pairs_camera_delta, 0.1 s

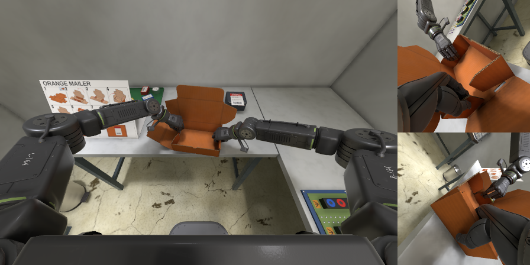R 111 43 690, 5 32 94, -99 -10 9, 9, tips 13 32 104, 18 52 105, 4 55 105, -11 52 102, -23 53 92. L -109 -12 711, 3 42 91, -99 -8 7, 0, tips 12 -32 104, 20 -41 105, 5 -41 105, -9 -36 47, -18 -36 43. Base. Head 0 52. Camera 1450, 0 -62 -78

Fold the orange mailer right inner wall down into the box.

R: position x=-1 y=+0 z=+3 rotation rx=-6.6 ry=-0.8 rz=+0.6 grip=+1 thumb thumb_x=+0 thumb_y=+1 thumb_z=+0 index index_x=+0 index_y=+2 index_z=+0 middle middle_x=-1 middle_y=+0 middle_z=+0 ring ring_x=+0 ring_y=+0 ring_z=+0 little little_x=+0 little_y=+0 little_z=+0 | L: position x=-1 y=+5 z=+6 rotation rx=-0.4 ry=+0.0 rz=+0.1 thumb thumb_x=+0 thumb_y=+1 thumb_z=+0 index index_x=-1 index_y=-1 index_z=+0 middle middle_x=+0 middle_y=-1 middle_z=+0 ring ring_x=+0 ring_y=+0 ring_z=+0 little little_x=+0 little_y=+0 little_z=+0 | base forward=+0 left=+0 turn_left=+0.0
